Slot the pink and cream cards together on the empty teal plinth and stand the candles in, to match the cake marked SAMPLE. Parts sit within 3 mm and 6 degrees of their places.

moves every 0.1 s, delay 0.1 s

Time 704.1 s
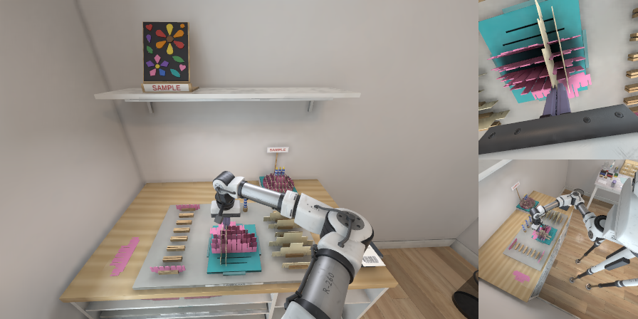C529 R490640363500600501400500498000e564580311

R500487500
R500492500
hold
hold
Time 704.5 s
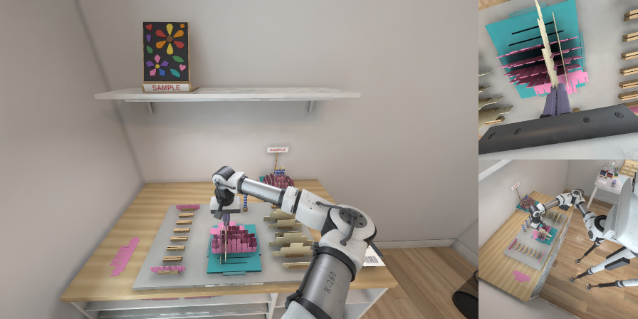C529 R490635363500600501400500498000e564577311

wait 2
R500499500
R500494500
R500487500
R500476500e499492500
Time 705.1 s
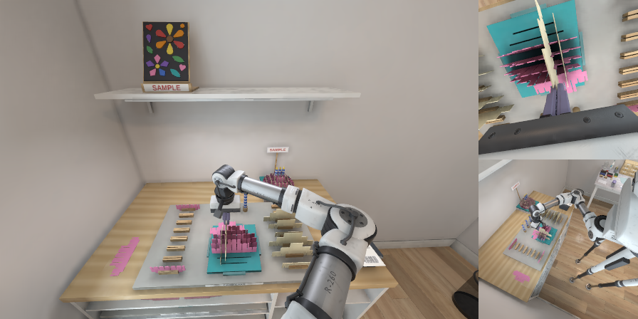C529 R490634363500600501400500498000e564576311

R501468500
R507469503500503500500
R517476507500506500500
R531486513500513500500
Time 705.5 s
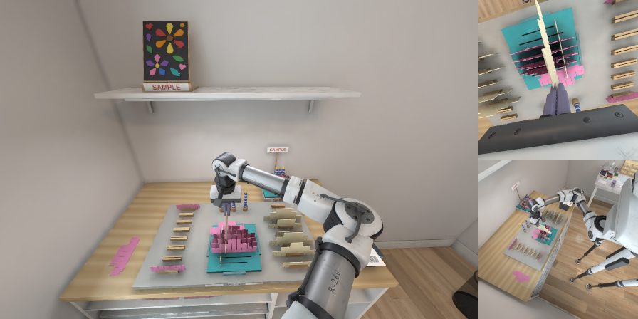C529 R492621364500600501400500500000e564571310

R542491518501520500500
R549495521501526500500
R551496521500530500500
R551498521500533500500
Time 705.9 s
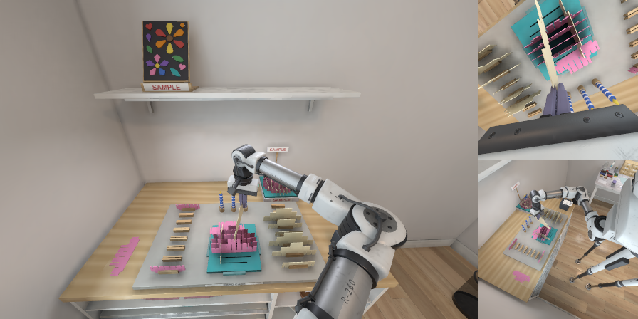C529 R510618371500600501405500530000e569569304

R551499521501535499500
R550500521501536499500
R550500521501536499500
R551503521501536499500
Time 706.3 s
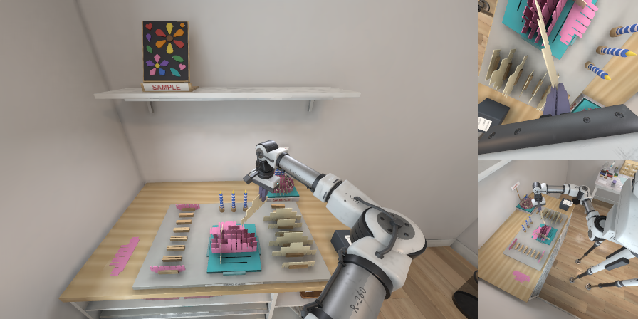C529 R531617380501600502432500573000e572568300

R551506521500535499500
R550510521500532499500
R549515520501528499500
R545523519501523499500
